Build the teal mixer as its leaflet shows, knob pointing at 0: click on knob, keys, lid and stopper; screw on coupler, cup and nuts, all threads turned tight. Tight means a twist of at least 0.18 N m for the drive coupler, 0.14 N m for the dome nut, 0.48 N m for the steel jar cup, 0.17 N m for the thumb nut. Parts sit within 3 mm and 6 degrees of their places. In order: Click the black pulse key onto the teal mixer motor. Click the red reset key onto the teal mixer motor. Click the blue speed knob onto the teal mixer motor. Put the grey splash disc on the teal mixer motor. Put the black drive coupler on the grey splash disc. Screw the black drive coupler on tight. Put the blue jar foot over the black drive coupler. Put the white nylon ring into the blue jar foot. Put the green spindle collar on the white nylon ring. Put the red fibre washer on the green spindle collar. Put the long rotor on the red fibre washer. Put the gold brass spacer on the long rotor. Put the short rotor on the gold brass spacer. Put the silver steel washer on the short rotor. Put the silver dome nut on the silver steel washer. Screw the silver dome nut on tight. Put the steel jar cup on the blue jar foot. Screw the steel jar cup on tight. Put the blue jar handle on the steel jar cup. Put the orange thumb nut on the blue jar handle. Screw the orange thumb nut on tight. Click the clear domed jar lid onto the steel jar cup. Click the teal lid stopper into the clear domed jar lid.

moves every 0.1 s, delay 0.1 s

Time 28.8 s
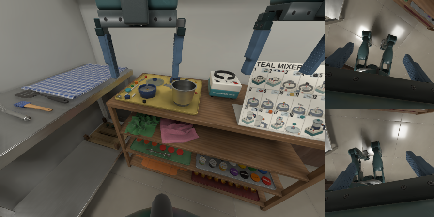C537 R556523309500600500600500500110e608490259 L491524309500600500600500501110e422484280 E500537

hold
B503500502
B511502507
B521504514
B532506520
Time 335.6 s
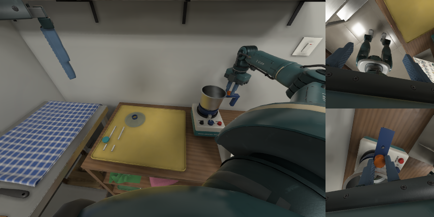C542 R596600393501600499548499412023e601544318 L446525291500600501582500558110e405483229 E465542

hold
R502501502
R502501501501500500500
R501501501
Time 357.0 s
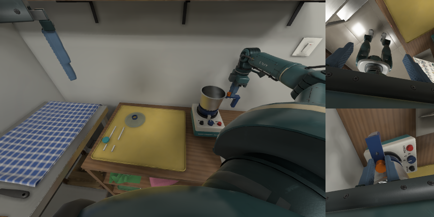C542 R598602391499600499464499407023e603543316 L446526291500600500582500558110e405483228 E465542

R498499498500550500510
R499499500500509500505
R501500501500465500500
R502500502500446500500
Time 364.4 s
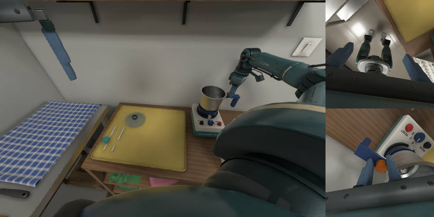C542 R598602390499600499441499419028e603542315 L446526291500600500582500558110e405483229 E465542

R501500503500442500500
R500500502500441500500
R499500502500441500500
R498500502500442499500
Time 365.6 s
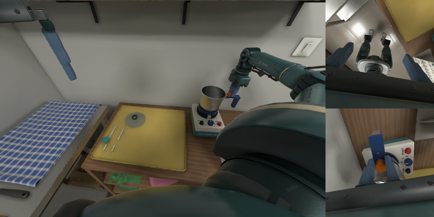C542 R598602391499600499485499401023e603543316 L446526291500600500582500558110e405483228 E465542

R498500498500555500500
R499500499500534500500
R500500500500512500500
hold
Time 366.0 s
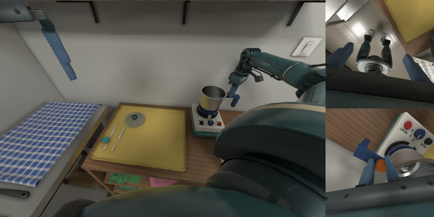C542 R597602390499600500423499436023e603542315 L446526291500600500582500558110e405483229 E465542

hold
hold
hold
R501500501500475500510
R502500501500450500505
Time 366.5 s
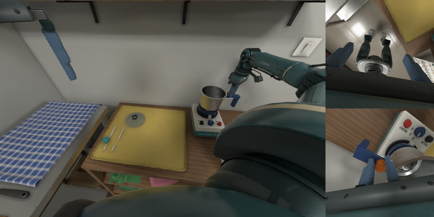C542 R598602390499600500425499434023e603542315 L446526291500600500582500558110e405483228 E465542

R501500502500443500500
R501500503500442500500
R499500503500441500500
R499500502500442499500
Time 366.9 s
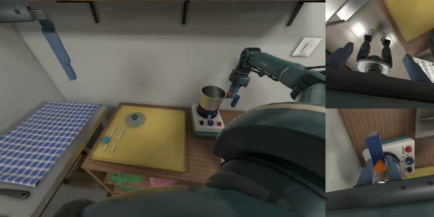C542 R598602391499600499502499400028e602544316 L446526291500600500582500558110e405483228 E465542

R499500502500442499500
R499500502500449500491
R500500500500491500500
R501500498500535500500
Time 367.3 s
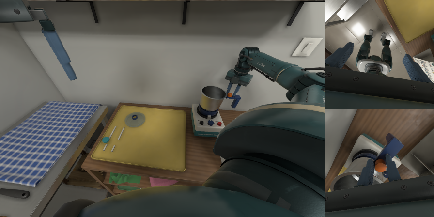C542 R598602392500600499569499428024e601546317 L446526291500600500582500558110e405483228 E465542

R501500497500554500492
R500500497500558500500
R499500498500559501500
R499500498500559501504
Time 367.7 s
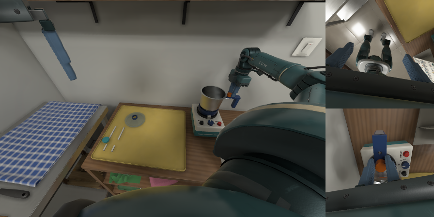C542 R598602391500600499496499400023e602544316 L446526291500600500582500558110e405483229 E465542

R498500498500558500500
R498500498500554500500
R499500499500534500500
R500500500500512500500
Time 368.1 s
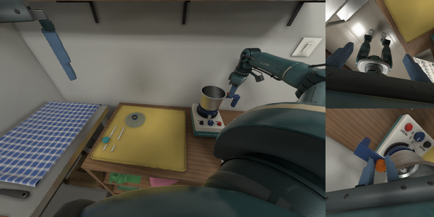C542 R597602390499600500423499436023e604542315 L446526291500600500582500558110e405483229 E465542

hold
hold
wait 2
R501500501500475500510
R502500501500451500504
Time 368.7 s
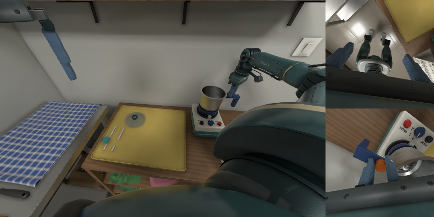C542 R597602390499600500425499434024e604542315 L446526291500600500582500558110e405483228 E465542

R501500502500443500500
R501500503500442500500
R499500503500441500500
R499500502501441499500
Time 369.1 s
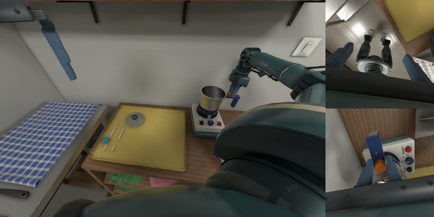C542 R598602391499600499502499400027e602544316 L446526291500600500582500558110e405483228 E465542

R499500502500442499500
R499500501500450499491
R499500500500491500500
R502500498500535500500
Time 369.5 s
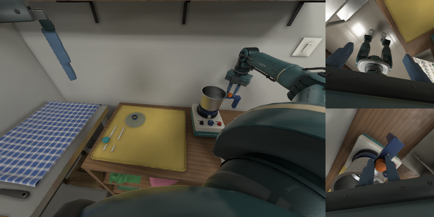C542 R597602392501600499569499428024e602545317 L446526291500600500582500558110e405483228 E465542

R502500497500554501500
R501500498500558501493
R500500498500559500504
R499500498500558500500
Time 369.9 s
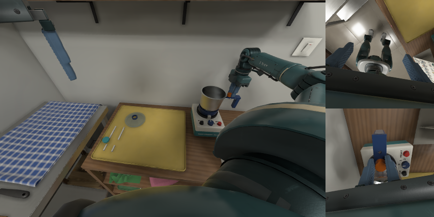C542 R598602391500600499496499400023e602544316 L446526291500600500582500558110e405483229 E465542

R498500498500558501500
R498500498500555501500
R498500499500534500500
R499500500500512500500
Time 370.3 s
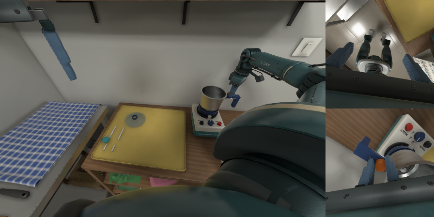C542 R597602389499600500423499436023e604541315 L446526291500600500582500558110e405483229 E465542

R500500500
hold
R500500500500495500510
R501500501500475500504
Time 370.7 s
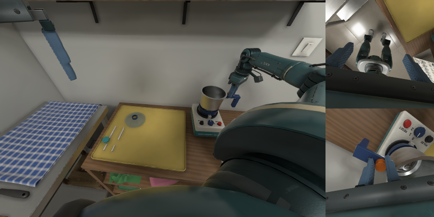C542 R597602389499600500422499437023e604541315 L446526291500600500582500558110e405483228 E465542

R502500501500454500500
R502500502500444500500
R501500503500442500500
R500500503500441500500
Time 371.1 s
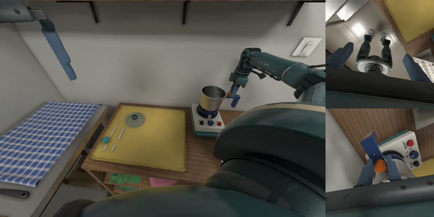C542 R598602390499600499491499400027e603543316 L446526291500600500582500558110e405483228 E465542

R499500502500441499500
R499500502500442499500
R499500502500450499491
R500500500500491500500
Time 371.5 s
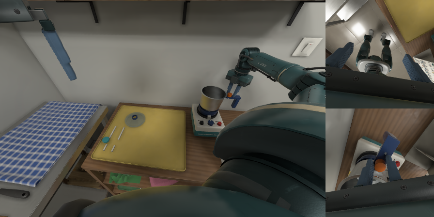C542 R598602391501600499562499422027e602545317 L446526291500600500582500558110e405483228 E465542

R501500498500535500500
R501500497500554501500
R500500497500558501493
R499500497500558501504
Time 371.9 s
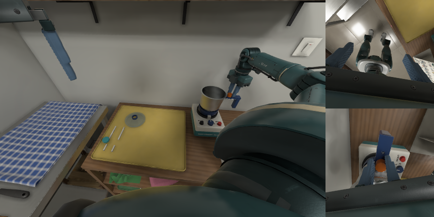C542 R598602391500600499518499402023e602544316 L446526291500600500582500558110e405483228 E465542

R499500498500558501500
R498500498500559500500
R498500498500555500500
R499500499500534501500
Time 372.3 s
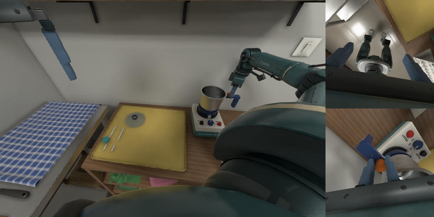C542 R597602389499600500429499430023e604541315 L446526291500600500582500558110e405483229 E465542

hold
R500499500500502500500
hold
hold
hold
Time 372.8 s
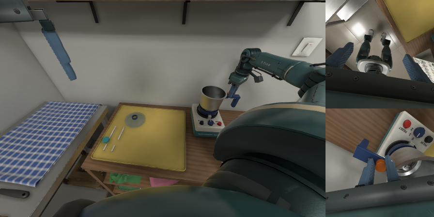C542 R597602389499600500422499438023e604541314 L446526291500600500582500558110e405483228 E465542

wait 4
R501499501500475500510
R502499501500450500504
R501499501500443500500
R501500502500442499500
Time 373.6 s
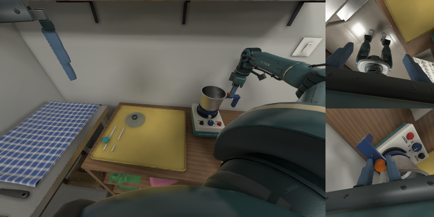C542 R598602390499600499469499405027e603542315 L446526291500600500582500558110e405483229 E465542

R500500503500441499500
R498501503500441500500
R498501502500442500500
R499500501500450499491
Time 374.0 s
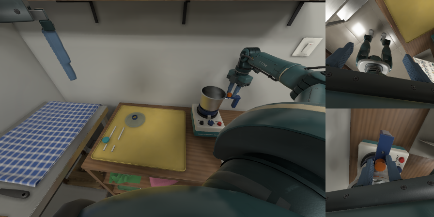C542 R598602391500600499545499411027e602544316 L446526291500600500582500558110e405483228 E465542

R500500500500491500500
R501500498499535500500
R501500497499555500500
R500500497500558501500
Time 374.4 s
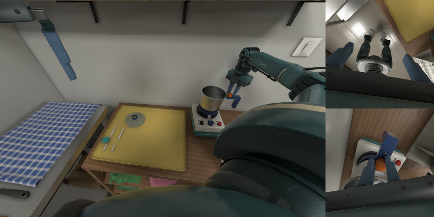C542 R598602391501600498539498408023e602545316 L446526291500600500582500558110e405483228 E465542

R499500497501558501493
R499500498501558500504
R498500499500559500500
R498500499500555500500
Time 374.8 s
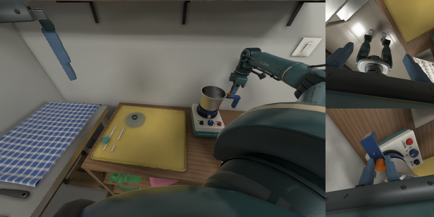C542 R598602389499600499454499411024e603542315 L446526291500600500582500558110e405483229 E465542

R497500500501535501500
hold
hold
R499500501500500500500
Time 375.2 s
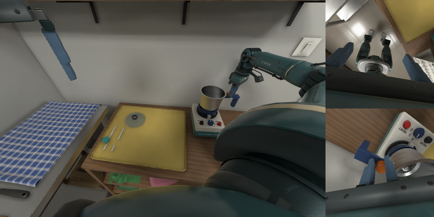C542 R597602389499600500422499438021e604540314 L446526291500600500582500558110e405483229 E465542

hold
hold
R499500501500499500510
R499500501500499500507
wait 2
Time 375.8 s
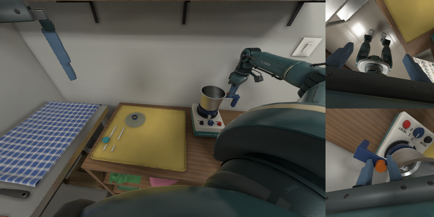C542 R597602389499600499422499438028e604541314 L446526291500600500582500558110e405483228 E465542

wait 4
R500501500
hold
hold
hold
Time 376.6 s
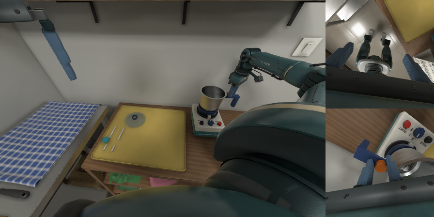C542 R597602389499600499422499437028e604541315 L446526291500600500582500558110e405483228 E465542

R499501502500499500500
R498502505500493500500
R498501505500473500500
R501500503500454500500
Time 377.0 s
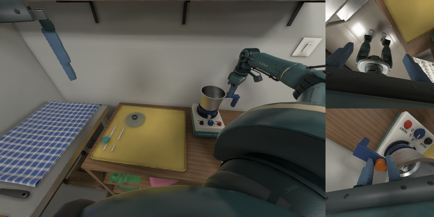C542 R597603390499600499429499430028e603543315 L446526291500600500582500558110e405483228 E465542

R502500502500446500500
R501500502500444500500
R500501503500443500500
R500500503500443500500
